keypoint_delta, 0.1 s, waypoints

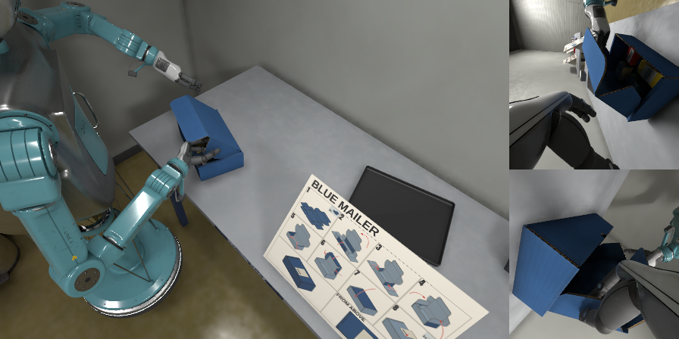R -121 717 656, 90 11 43, -43 0 90, 0, tips 16 29 124, 23 41 122, 4 43 123. L -224 650 908, 54 72 43, -69 9 72, 84, tips 15 3 124, 21 -95 126, 4 -96 125. Base. Camera 1622, 1 79 62, 100 -1 0

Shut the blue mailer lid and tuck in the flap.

R500501501500503499500503499t506517495i497494497m501497498 L545465478452527475467529505t500500500i500500500m500501500 B501500500
